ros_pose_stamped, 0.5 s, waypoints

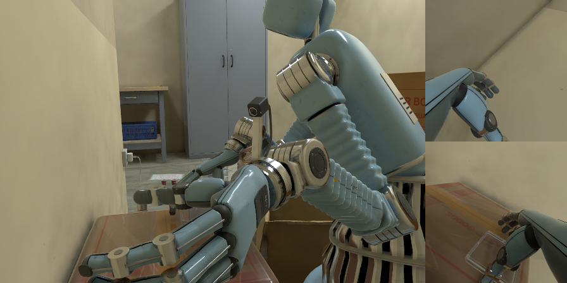R 412 249 489, -23 14 -96, 57 82 -2, 108, tips 15 41 129, 27 182 113, 6 179 123, -13 173 117, -35 168 91. L 160 718 667, 85 52 -9, 53 -84 11, 108, tips 16 -23 126, 25 -155 127, 7 -155 127, -11 -156 122, -28 -156 103. Camera -71 910 795, 56 -81 -17, -82 -57 -3
right_pose: {position: {x: 0.4121, y: 0.2492, z: 0.4888}, orientation: {x: -0.298, y: -0.945, z: -0.032, w: 0.130}}
right_gripper: {position: 0.1080}
right_thumb: {thumb_x: 0.0152, thumb_y: 0.0410, thumb_z: 0.1292}
right_index: {index_x: 0.0267, index_y: 0.1817, index_z: 0.1134}
right_middle: {middle_x: 0.0057, middle_y: 0.1788, middle_z: 0.1232}
right_ring: {ring_x: -0.0133, ring_y: 0.1733, ring_z: 0.1165}
right_little: {little_x: -0.0347, little_y: 0.1676, little_z: 0.0907}
left_pose: {position: {x: 0.1597, y: 0.7176, z: 0.6668}, orientation: {x: -0.698, y: -0.238, z: -0.659, w: 0.147}}
left_gripper: {position: 0.1080}
left_thumb: {thumb_x: 0.0161, thumb_y: -0.0228, thumb_z: 0.1263}
left_index: {index_x: 0.0249, index_y: -0.1552, index_z: 0.1273}
left_middle: {middle_x: 0.0065, middle_y: -0.1551, middle_z: 0.1273}
left_ring: {ring_x: -0.0114, ring_y: -0.1558, ring_z: 0.1225}
left_little: {little_x: -0.0280, little_y: -0.1557, little_z: 0.1031}

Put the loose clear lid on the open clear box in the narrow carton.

right_pose: {position: {x: 0.4128, y: 0.2497, z: 0.4755}, orientation: {x: -0.298, y: -0.945, z: -0.032, w: 0.130}}
right_thumb: {thumb_x: 0.0153, thumb_y: 0.0434, thumb_z: 0.1292}
right_index: {index_x: 0.0266, index_y: 0.1816, index_z: 0.1134}
right_middle: {middle_x: 0.0057, middle_y: 0.1783, middle_z: 0.1233}
right_ring: {ring_x: -0.0132, ring_y: 0.1733, ring_z: 0.1164}
right_little: {little_x: -0.0347, little_y: 0.1681, little_z: 0.0902}
left_pose: {position: {x: 0.1598, y: 0.7178, z: 0.6669}, orientation: {x: -0.698, y: -0.239, z: -0.659, w: 0.146}}
